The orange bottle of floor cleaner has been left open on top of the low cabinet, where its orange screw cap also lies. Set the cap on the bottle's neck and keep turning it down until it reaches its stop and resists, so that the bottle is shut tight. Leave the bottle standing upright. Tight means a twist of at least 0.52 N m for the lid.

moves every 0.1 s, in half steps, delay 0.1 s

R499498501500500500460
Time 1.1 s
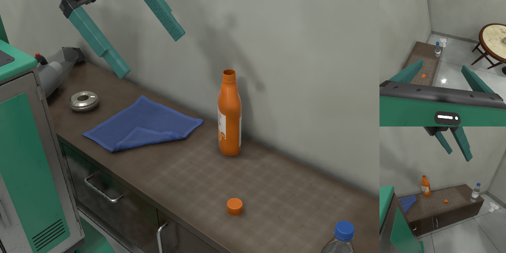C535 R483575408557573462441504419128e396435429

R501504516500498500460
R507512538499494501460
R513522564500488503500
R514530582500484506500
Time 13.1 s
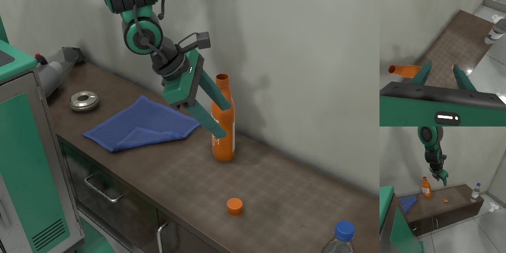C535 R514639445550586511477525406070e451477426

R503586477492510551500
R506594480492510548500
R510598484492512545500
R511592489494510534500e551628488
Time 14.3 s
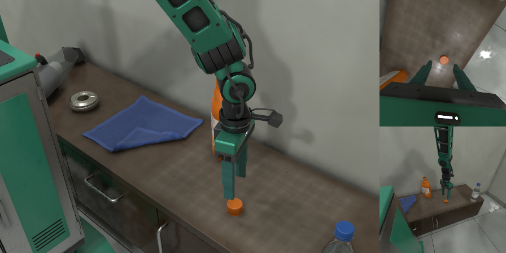C535 R519678438500600500457500410070e468517427

R497548494
R496562493
R499560496
R499550499
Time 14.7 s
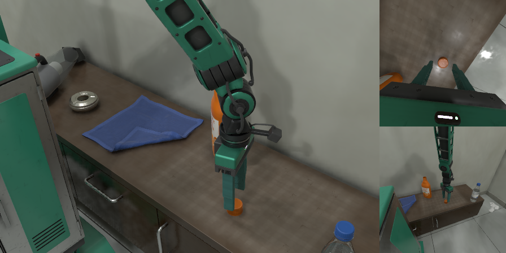C535 R518691437499600500457500410064e470528427

R500534500
R500516500
hold
hold
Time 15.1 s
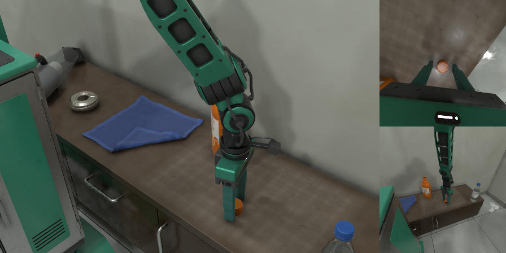C535 R519696437500600500457500410064e471532427

R499498501500500500460
R499498501500500500460
R497498500500500500460
hold
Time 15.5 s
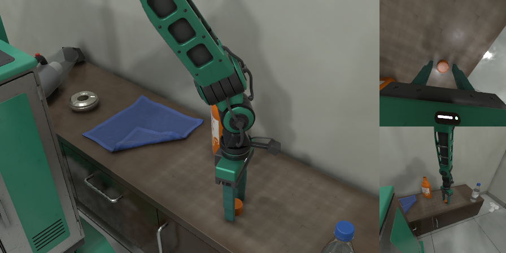C535 R519696437500600500457500410063e471533427

R499498501500500500460
R499498501500500500490
R499498501500500500490
R500498500499500499490
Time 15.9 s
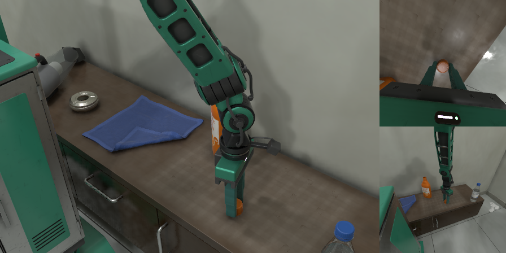C535 R519696437500600500457500410038e471532427

hold
hold
R497498500
hold
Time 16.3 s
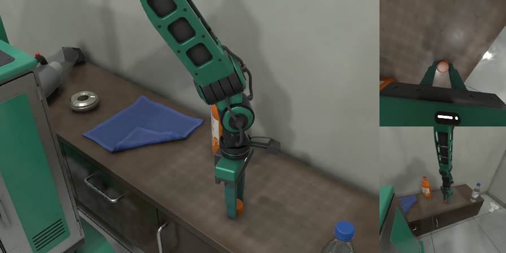C535 R519695437500600500457500410038e471532427

hold
hold
hold
R499476501
